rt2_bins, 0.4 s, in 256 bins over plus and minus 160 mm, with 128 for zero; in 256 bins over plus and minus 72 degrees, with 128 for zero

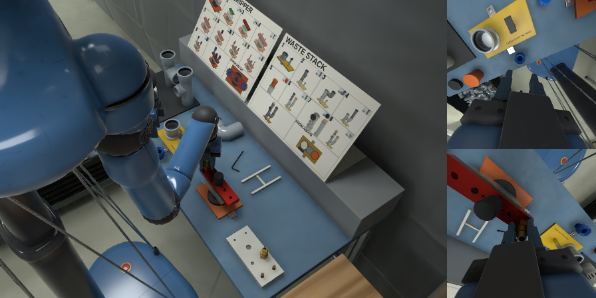R 421 -38 112, 0 0 -100, -65 76 0, 26. L 368 173 161, 0 0 -100, -71 -71 0, 39. Base. Camera -120 -689 1204, 44 47 -77, 72 -69 0

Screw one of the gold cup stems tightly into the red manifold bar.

0 128 128 128 128 128 128 144 128 128 128 128 128 128 150 128 128 128
